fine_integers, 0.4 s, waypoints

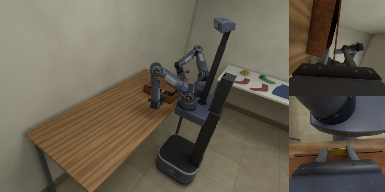R 232 -136 144, -43 0 -90, -1 100 0, 60. L 309 141 138, 18 -98 -4, 18 -1 98, 49. Base. Camera -248 1440 1006, 42 -72 -55, -82 -56 11
23156,-13593,14412,154,-26989,3,6000,30944,14093,13787,15837,2863,64,4946,0,0,0

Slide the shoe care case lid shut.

23144,-13659,14460,175,-27035,-12,5506,31492,16896,13991,15824,2834,87,5021,-5,-43,-1
